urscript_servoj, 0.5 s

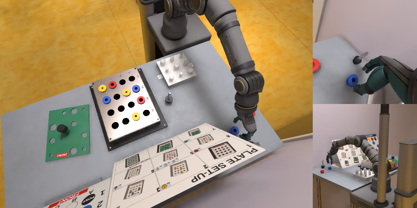R joints 2 46 -1 63 -1 34 3, 682 -19 56, 0 0 -100, 100 -8 0, 45, tips 12 10 105, 17 68 105, 4 69 105. Torso joints 493. Base. Camera 684 -367 660, -35 14 -93, 39 92 -1
servoj([0.0354, 0.8021, -0.0157, 1.0960, -0.0248, 0.5998, 0.0514])
rq_move(111)
set_thumb([0.012, 0.010, 0.105])
set_index([0.017, 0.068, 0.105])
set_middle([0.004, 0.069, 0.105])
set_torso([0.493])
set_base([0.000, 0.000, 0.0000])

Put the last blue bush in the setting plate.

servoj([0.0313, 0.8216, -0.0182, 1.1168, -0.0259, 0.5570, 0.0571])
rq_move(110)
set_thumb([0.013, 0.010, 0.105])
